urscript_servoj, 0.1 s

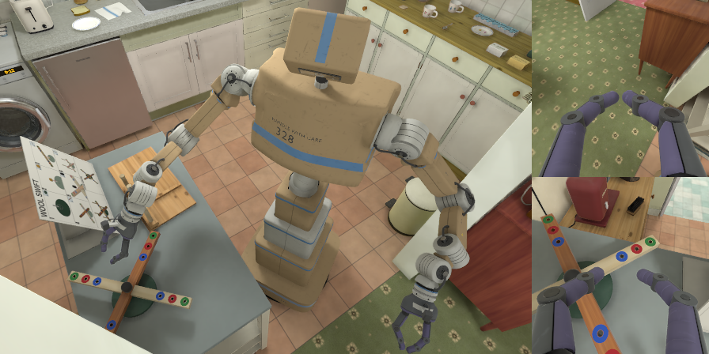R joints 41 29 -22 74 -24 -58 148, 640 -406 164, 72 -21 -66, -28 -96 0, 40, tips 0 -28 146, 0 28 146. L joints -17 46 18 110 -34 -35 153, 437 502 127, 79 10 -61, 12 -99 0, 3, tips 0 10 146, 0 -9 147. Torso joints 610. Base. Camera 756 212 1100, -54 -28 -80, -48 88 1
servoj([0.7074, 0.5056, -0.3868, 1.2850, -0.4194, -1.0090, 2.5766]) # right
rq_move(175) # right
set_thumb([0.000, -0.028, 0.146]) # right
set_index([0.000, 0.028, 0.146]) # right
servoj([-0.2904, 0.8035, 0.3097, 1.9138, -0.6008, -0.6136, 2.6679]) # left
rq_move(248) # left
set_thumb([0.000, 0.010, 0.146]) # left
set_index([0.000, -0.009, 0.147]) # left
set_torso([0.610])
set_base([0.000, 0.000, 0.0000])

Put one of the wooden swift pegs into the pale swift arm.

rq_move(247) # left
set_index([0.000, -0.010, 0.147]) # left
set_base([0.023, 0.032, -0.1109])
